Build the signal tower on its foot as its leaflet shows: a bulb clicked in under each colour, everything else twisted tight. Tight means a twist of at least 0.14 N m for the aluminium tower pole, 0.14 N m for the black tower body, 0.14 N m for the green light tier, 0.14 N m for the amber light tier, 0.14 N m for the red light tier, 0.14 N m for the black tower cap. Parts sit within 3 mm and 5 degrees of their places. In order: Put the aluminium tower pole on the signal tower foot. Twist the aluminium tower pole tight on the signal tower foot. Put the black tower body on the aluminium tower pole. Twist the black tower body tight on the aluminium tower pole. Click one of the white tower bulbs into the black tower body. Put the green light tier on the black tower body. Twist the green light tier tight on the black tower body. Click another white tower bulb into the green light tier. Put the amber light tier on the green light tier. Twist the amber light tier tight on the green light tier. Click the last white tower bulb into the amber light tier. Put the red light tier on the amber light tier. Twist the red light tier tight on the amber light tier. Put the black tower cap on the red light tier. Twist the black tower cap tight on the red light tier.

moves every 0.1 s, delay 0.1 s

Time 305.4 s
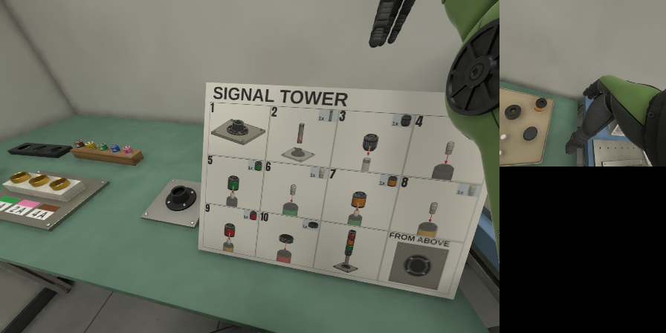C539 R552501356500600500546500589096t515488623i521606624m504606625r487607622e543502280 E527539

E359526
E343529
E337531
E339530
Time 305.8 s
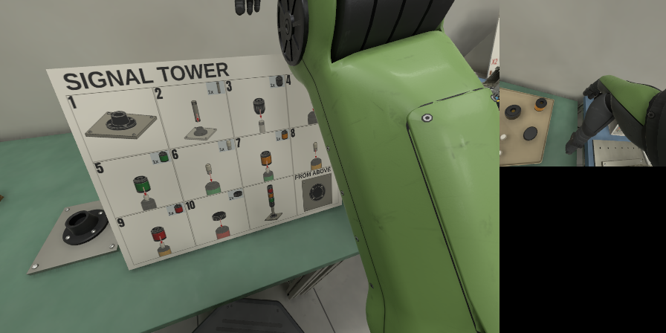C545 R474499365500600500489500599096t515488623i521606624m504606625r487607622e508499296 E494545

E351528
E371524
E399519
E432513
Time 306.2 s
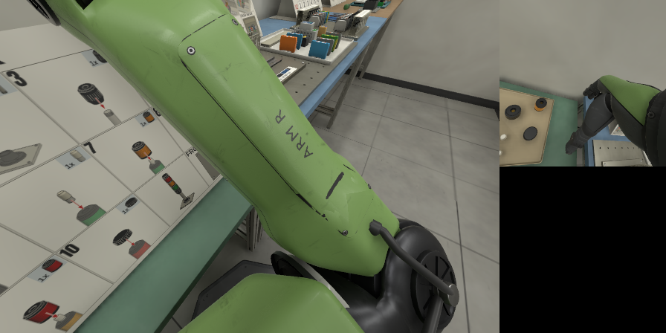C552 R401496326500600500434500575096t515488623i521606624m504606625r487607622e468497290 E458552

hold
hold
hold
hold
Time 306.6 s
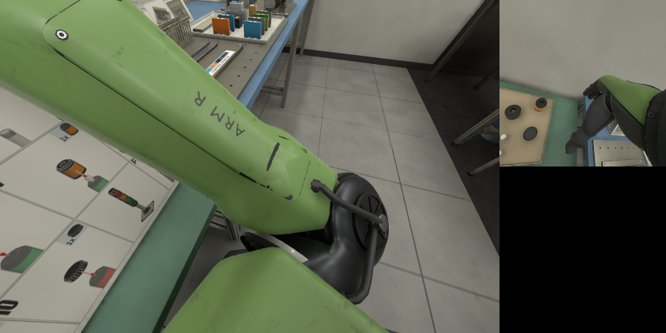C554 R386496307500600500421500562096t515488623i521606624m504606625r487607622e459497284 E448554

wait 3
R500499500
R500497500
R500493500e500493500
R500490500e500490500
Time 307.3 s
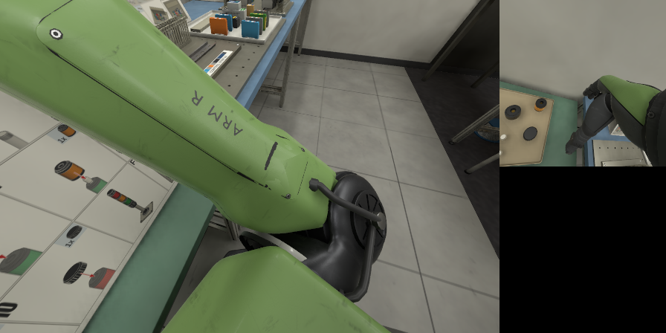C554 R386496307500600500421500562096t515488623i521606624m504606625r487607622e459497284 E448554

R500487500e500487500
R500484500e500483500
R500480500e500480500
R500477500e501478499
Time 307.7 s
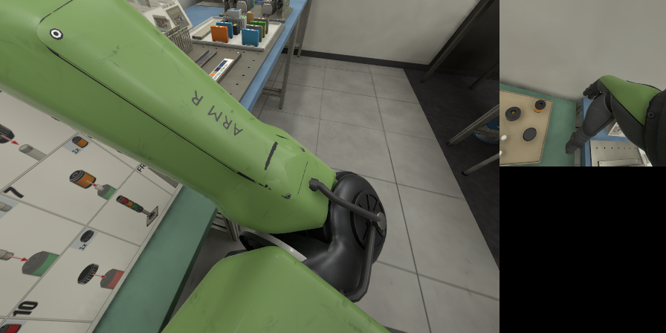C554 R386496307500600500421500562096t515488623i521606624m504606625r487607622e459497284 E448554

R499474500e501475499
R499471500e502474499
R499472500e502475499
R499473500e501476499
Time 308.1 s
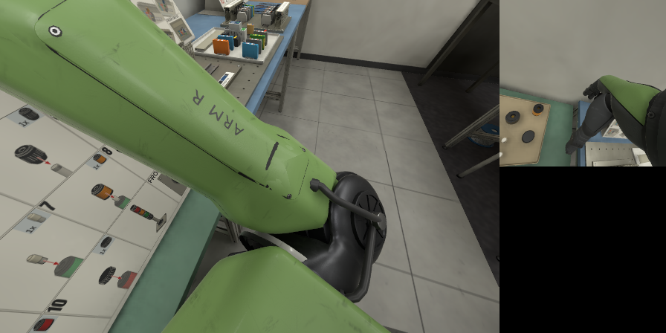C554 R386495307499600501421499562096t515488623i521606624m504606625r487607622e459496283 E448554

R499475500e501476500
R499476500e500477500
R499477500e500477500
R499475500e500476500
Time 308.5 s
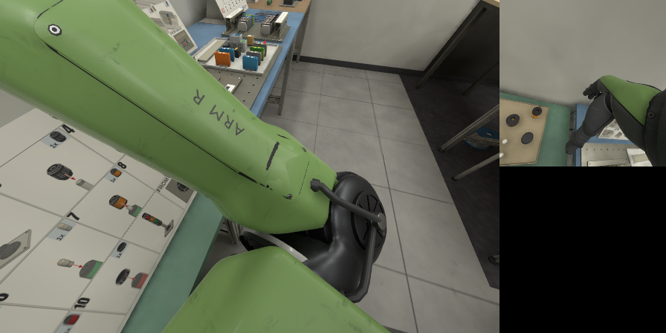C554 R386495307499600501421499562096t515488623i521606624m504606625r487607622e459496283 E448554

R499474500e501476499
R499474500e501476500
R499475500e500477500
R498475500e500476500
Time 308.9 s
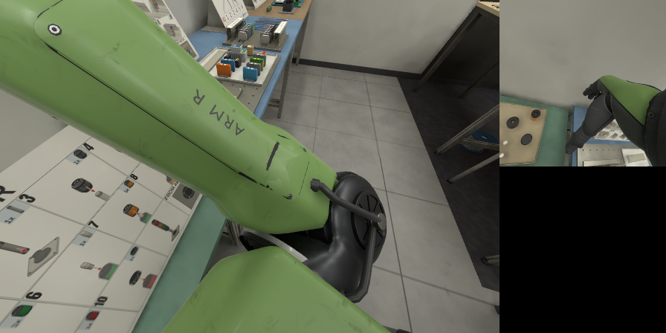C554 R386494307499600501421499562096t515488623i521606624m504606625r487607622e459496283 E448554

R498477501e500477500
R499476500e500477500
R499475500e500477500
R499474500e501476499
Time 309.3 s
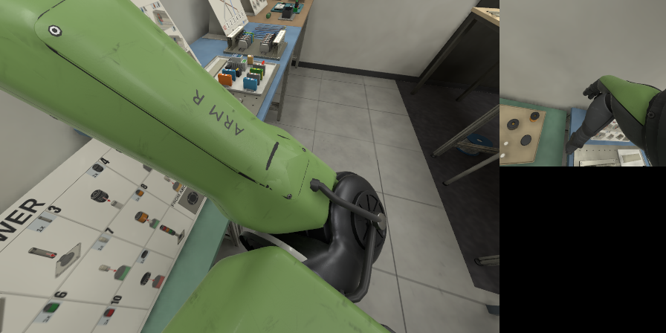C554 R386495307499600501421499562096t515488623i521606624m504606625r487607622e459496283 E448554

R499474500e501476499
R499476500e500477500
R499476500e500477500
R499476500e500477500
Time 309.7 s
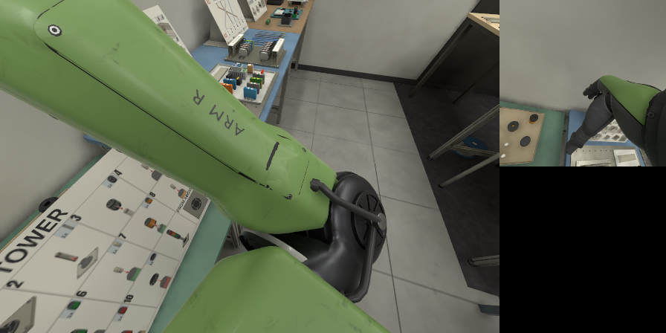C554 R386495307499600501421499562096t515488623i521606624m504606625r487607622e459496283 E448554

R499475500e501476500
R499475500e501476500
R499474500e501476500
R499475500e501476500
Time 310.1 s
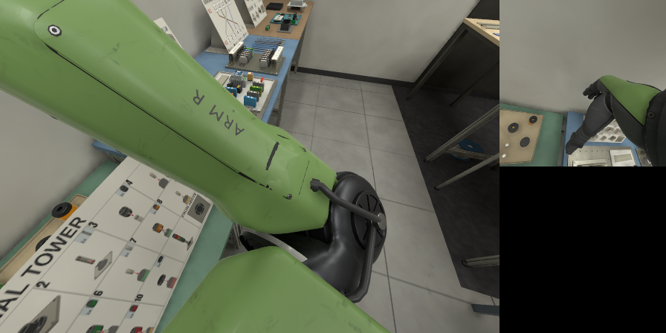C554 R386495307499600501421499562096t515488623i521606624m504606625r487607622e459496283 E448554

R499474500e501476500
R499476500e500477500
R499476500e500477500
R499476501e500477500
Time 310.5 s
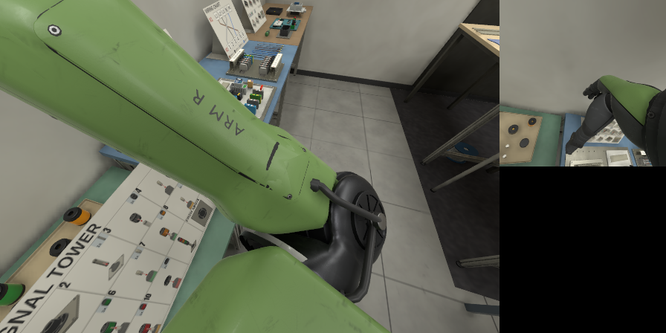C554 R386495307499600501421499562096t515488623i521606624m504606625r487607622e459496283 E448554

R499475501e501476500
R499475500e501476500
R499475500e500477500
R499475500e500477500
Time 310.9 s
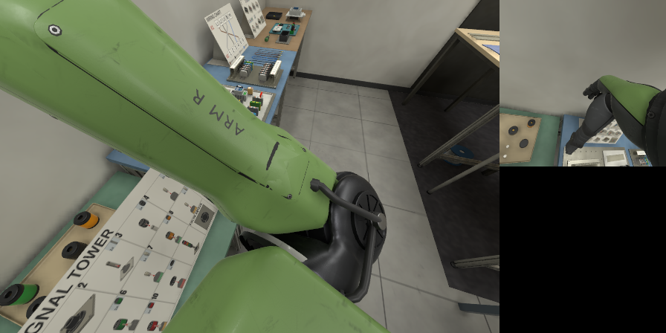C554 R386495307499600501421499562096t515488623i521606624m504606625r487607622e459497283 E448554

R499477500e500477500
R499480500e499479501
R499484500e498482501
R499487500e499487500
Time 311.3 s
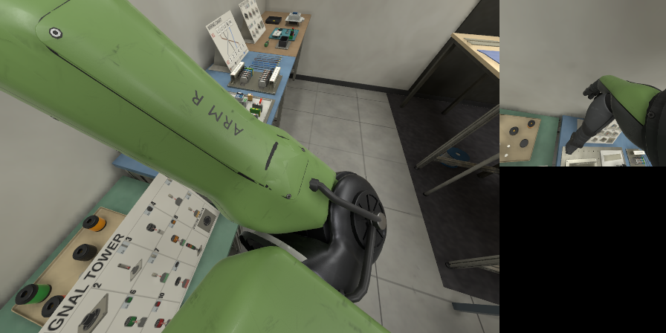C554 R386496307500600500421500562096t515488623i521606624m504606625r487607622e459497284 E448554

R500491500e500491500
R501494500e500495500
hold
hold
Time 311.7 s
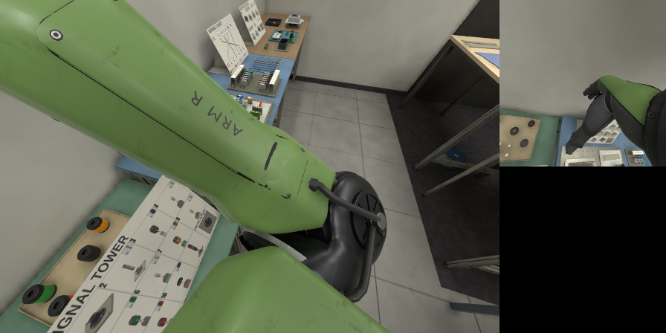C554 R386496307500600500421500562096t515488623i521606624m504606625r487607622e459497284 E448554

hold
B500500502
B499500507
B499500515
B498500523
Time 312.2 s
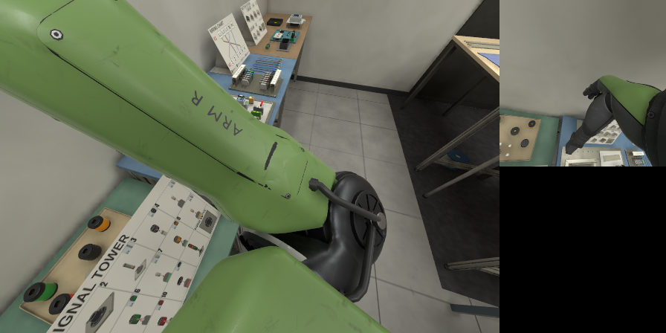C554 R386496307500600500421500562096t515488623i521606624m504606625r487607622e458497284 E448554

R499500498 B498500530
B497500537
B497500544
B496500550
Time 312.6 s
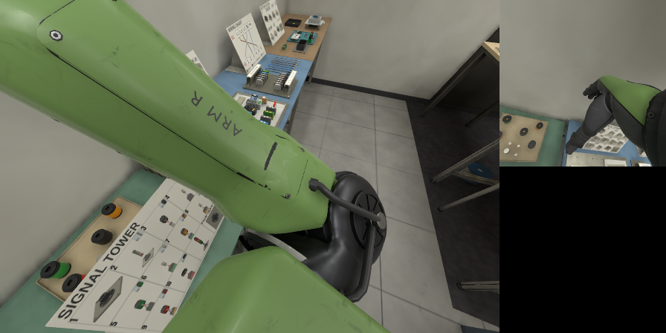C554 R385496307500600500421500562096t515488623i521606624m504606625r487607622e459497283 E448554

B495500556
R500500499 B495500562
B495500568
B494500572
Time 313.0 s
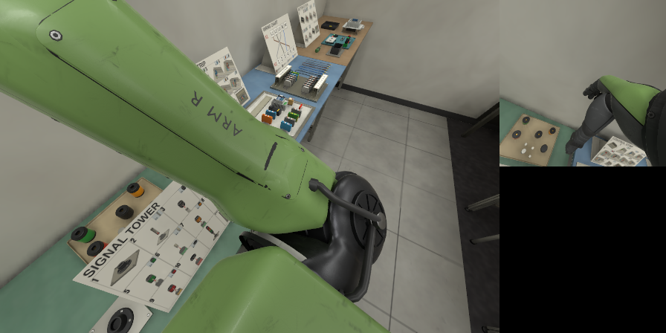C554 R385496307500600500421500562096t515488623i521606624m504606625r487607622e458497283 E448554

R499500499 B493500576
B493500579
B494500582
B493499586
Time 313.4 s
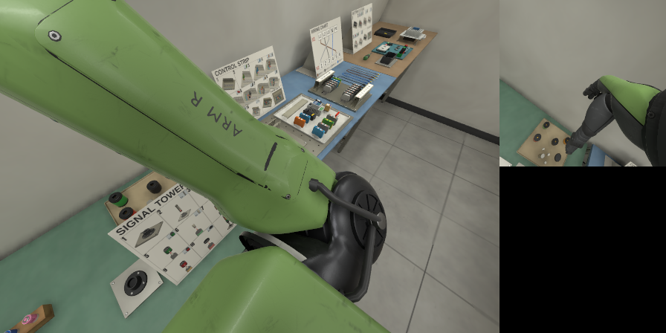C554 R385496307500600500421500562096t515488623i521606624m504606625r487607622e458497283 E448554

B493499587
B493499588
B493499588
B493499588
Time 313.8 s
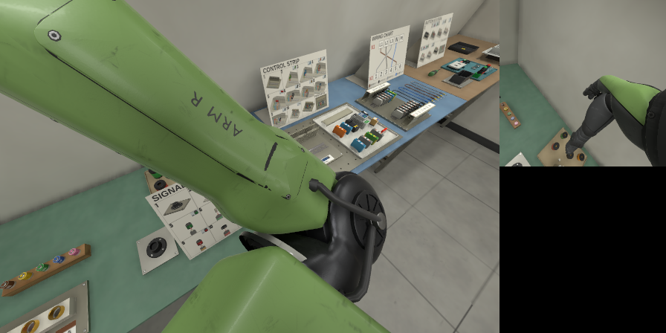C554 R385496307500600500421500562096t515488623i521606624m504606625r487607622e459497283 E448554

B493499587
B493499585
B493499583
B494499580
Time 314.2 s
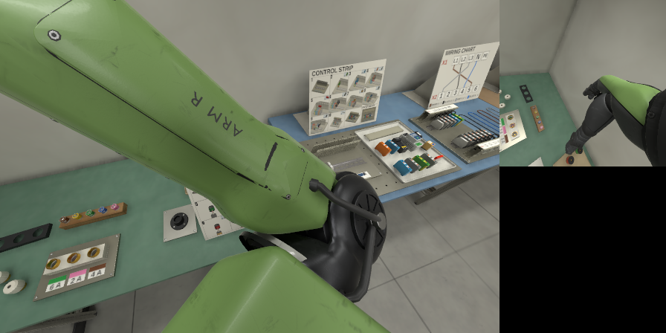C554 R385496307500600500421500562096t515488623i521606624m504606625r487607622e459497283 E448554

B494499576
B494499572
B494500567
B495500562
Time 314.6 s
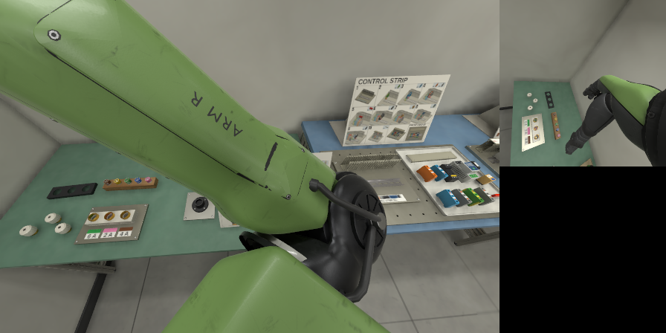C554 R385496307500600500421500562096t515488623i521606624m504606625r487607622e459497283 E448554

B496500556
B496500551
R500500501 B497500544
B497500538
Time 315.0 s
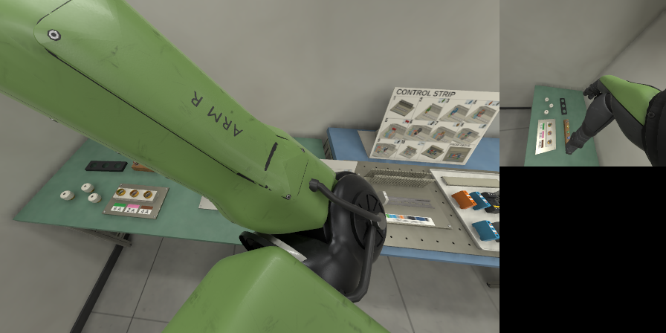C554 R385496307500600500421500562096t515488623i521606624m504606625r487607622e459497283 E448554

R501499501 B498500530
B498500523
B499500515
R501500502 B499500509
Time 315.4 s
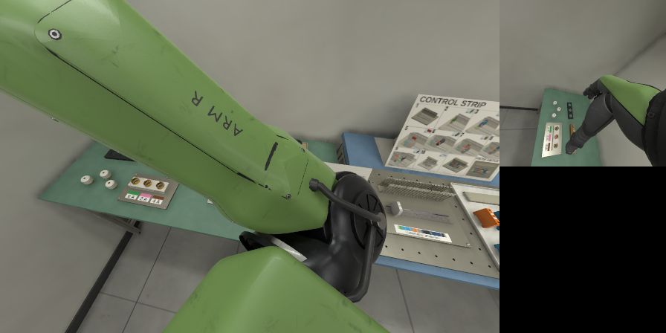C554 R386496307500600500421500562096t515488623i521606624m504606625r487607622e459497283 E448554

hold
R500500501
hold
hold
hold
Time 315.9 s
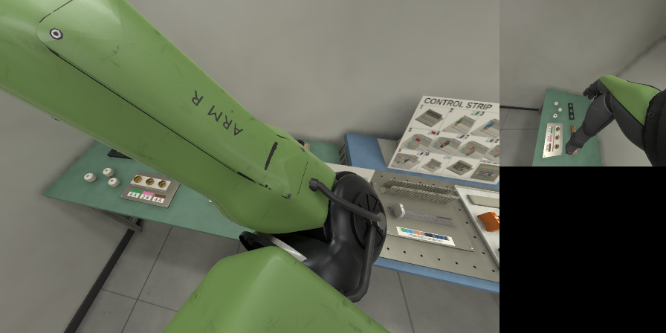C554 R386496307500600500421500562096t515488623i521606624m504606625r487607622e459497284 E448554

Rm500498500
Ri498500500m500481499r500489501
Ri496500500m500456485r500458494
Ri495500500m502444462r502436467
R500500500i496500500m502457456r503447447
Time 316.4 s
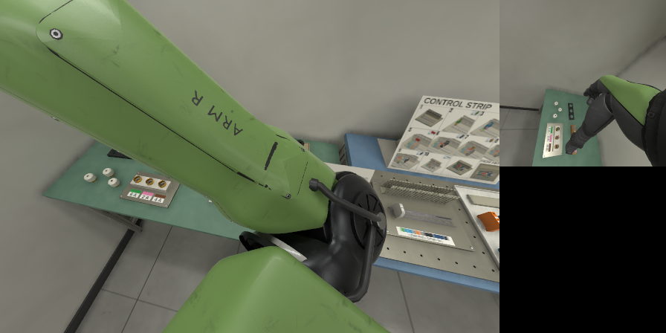C554 R386496307500600500421500562081t515488623i518606624m504563611r488565615e459497284 E448554

Rm502480467r502475456
Rr501495477
Rm500498493r500499493
Rm500500495r500500495
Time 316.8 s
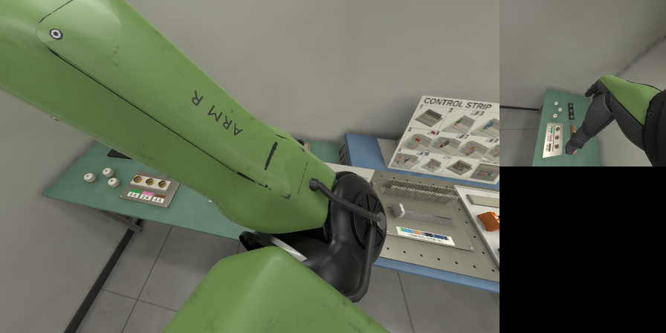C554 R386496307500600500421500562071t515488623i515605624m506543578r490539570e459497284 E448554

R500497500r500501496
R500490500e500490500
R500482500e500482500
R500476500e501477499
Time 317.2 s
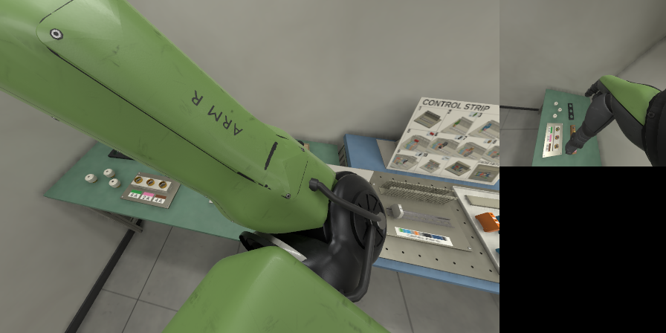C554 R386496307500600500421500562072t515488623i515605624m506543574r490540566e459497284 E448554

R500475500e501476499
R499479500e500478500
R499487500e500486500
hold
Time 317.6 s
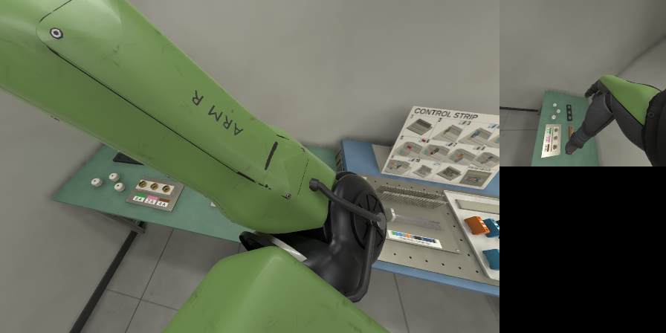C554 R385496307500600500421500562072t515488623i515605624m506543574r490540566e459497284 E448554

hold
hold
hold
R498504510499498502500t500503501i500492502
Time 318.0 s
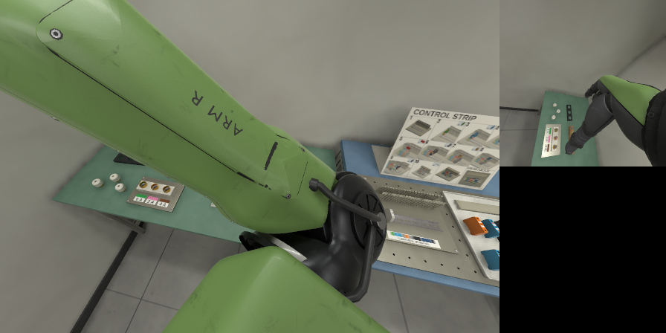C554 R386496307500600500421500562072t515488623i515605624m506543574r490540566e459497284 E448554

R495511521498497503500t500511501i500483501
R493521533498496505500t500511501
R494527538499496507500t500513501i500489500
R499533538500496508500t500511500i500488500
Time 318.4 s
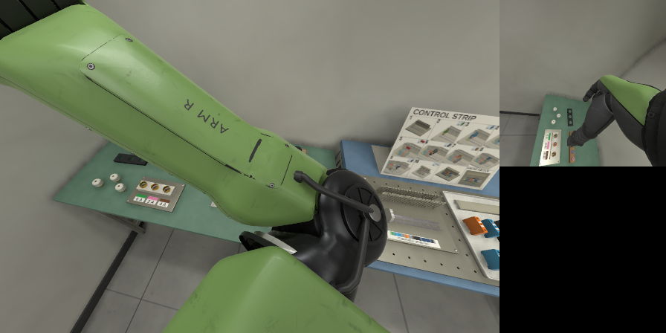C554 R383503319493600498418495558052t515499624i515588625m506543574r490540566e452513296 E448554

R504536535502497509500t500512500i500486500
R509539532504498510500t500511500
R513542531505499510500t500511500i500495500
R518545528506500509500t500510500i500497500
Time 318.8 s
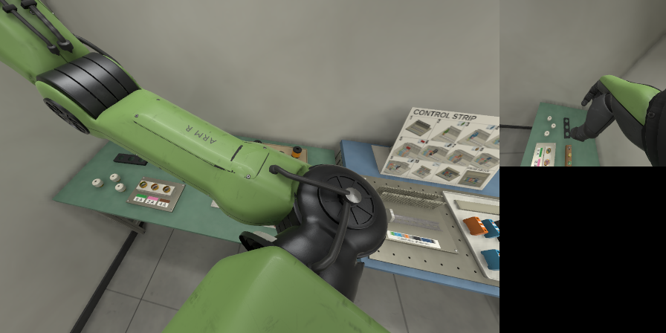C554 R386519333479598502418481554031t515513625i516575625m506543574r490540566e447541307 E448554

R522546525506501509500t500502500i500496500
R527547520507502508500t501513498i502482497m500500498r500500498
R529546517507503508500t500503500i500499500m500500501r501500500
R531547514508504507500t501513498i501491498m500500499r500500499
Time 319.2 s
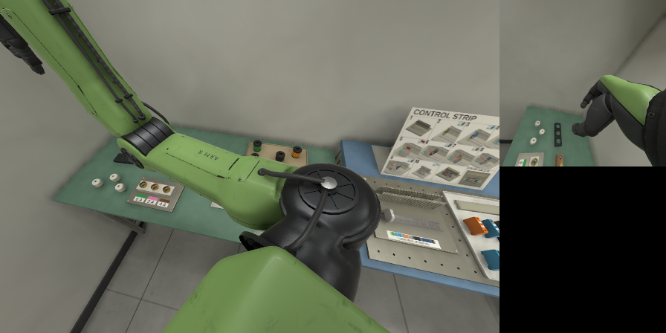C554 R396539342467593512423465554015t516524624i517564624m506543573r490540565e452571311 E448554

R532547512508504506500t499497500i498509501m500500501r500500501
R533547511508505505500t499497500
R534546509508506505500t499494501m500500501
R535546507508506505500
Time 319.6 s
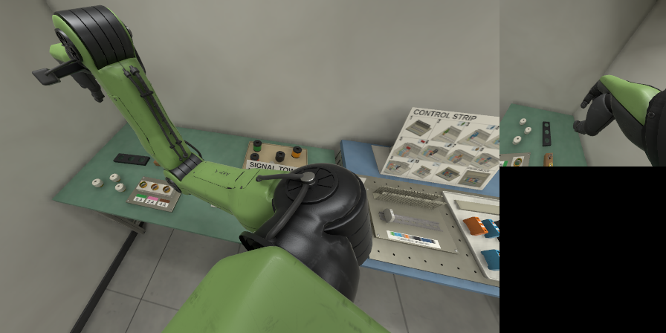C554 R409559347460588526431452554021t515522624i515572625m506543574r490540566e464597310 E448554

R535546506508506504500
R535546505508506503500
R536546504508506503500
R537545504507505503500
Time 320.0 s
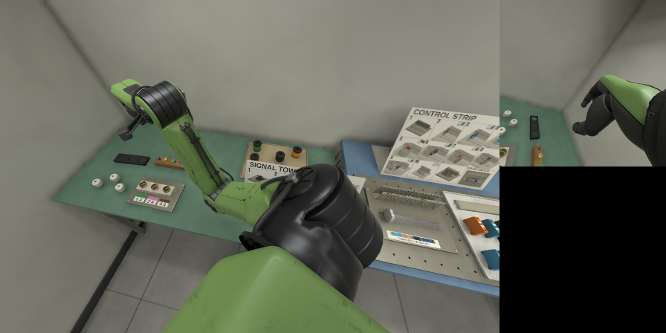C554 R424578350458582539438442553022t515521624i515573625m506543574r490540566e486619305 E448554

R538545505507505502500
R538544505507503501500
R538544506506502501500
R539543508505500500500
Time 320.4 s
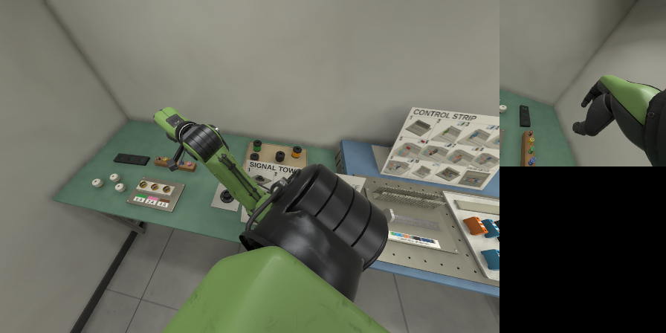C554 R440596352458576549442436550022t515521624i515573625m506543574r490540566e522629302 E448554

R539541511504497498500
R537538514502494497500
R534534516500491495500
R530529519498489494500
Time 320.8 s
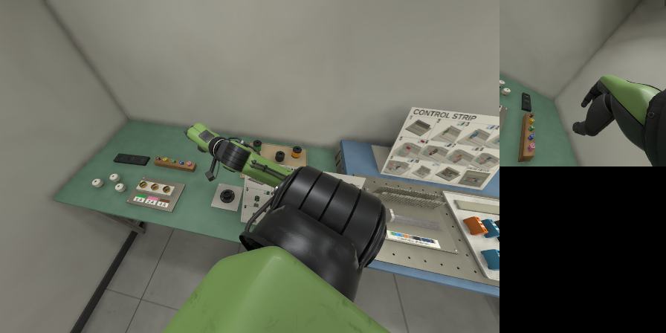C554 R455612357457576548436437543022t515521624i515573625m506543574r490540566e561613313 E448554

R525526521496487493500
R523524523494486492500
R522523525493485490500
R522521525492485490500
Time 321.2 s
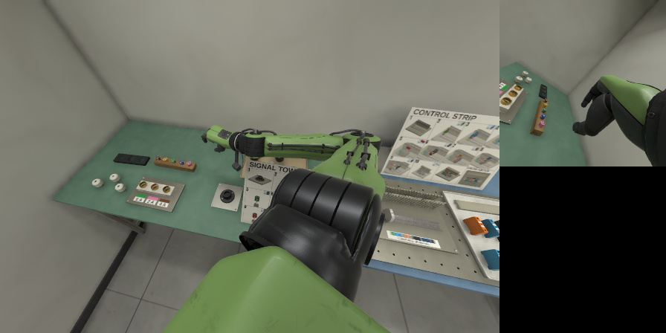C554 R465623366458584534421448533022t515521624i515573625m506543574r490540566e575578330 E448554

R524520524492485490500
R527520521492484491500
R532520518491484492500
R538520514491485492500
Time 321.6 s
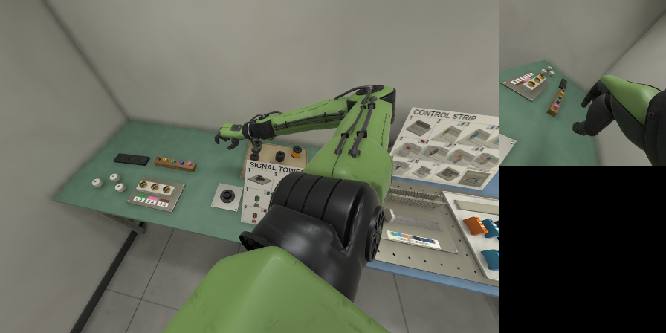C554 R477632375464592514410462519022t515521624i515573625m506543574r490540566e572558338 E448554

R543520510492485492500
R548520505492485493500
R552519501493485494500
R554517497493486494500
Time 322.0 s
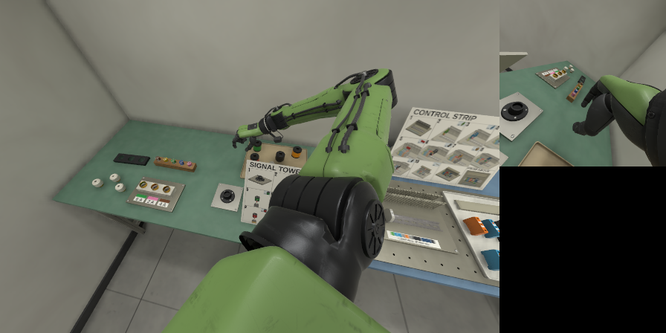C554 R497640377472596497404472503022t515521624i515573625m506543574r490540566e569554340 E448554

R555516494494486494500
R554515492496486493500
R551516491497487492500
R540516491500489491500
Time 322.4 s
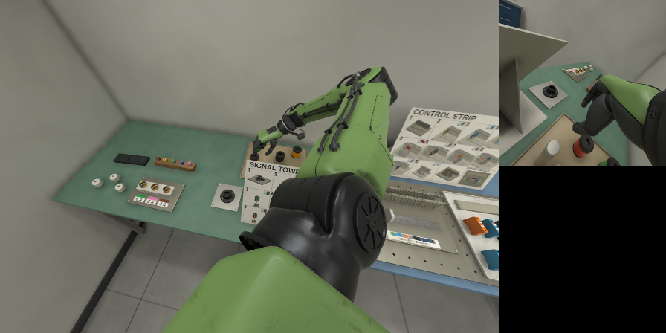C554 R520647374483598486403481486022t515521624i515573625m506543574r490540566e568553341 E448554

R527516492502490491500
R513513494503493493500
R504509497502496495500
R500504498502498497500
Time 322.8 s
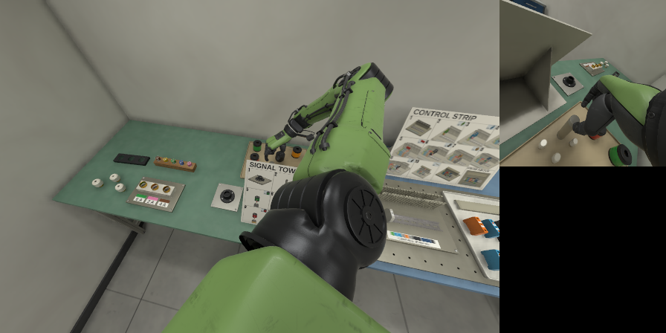C554 R528652372494599488403491476022t515521624i515573625m506543574r490540566e565552342 E448554

R499502500
hold
hold
hold
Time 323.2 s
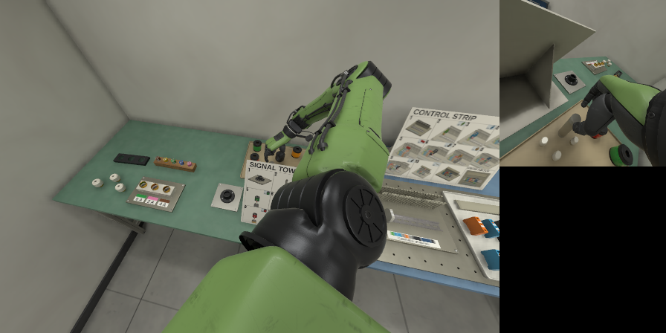C554 R527653372495599489404492475022t515521624i515573625m506543574r490540566e564552343 E448554

hold
hold
hold
R499500499
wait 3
R500505499501504499500
R499511499502508498500
R499515499503511498500
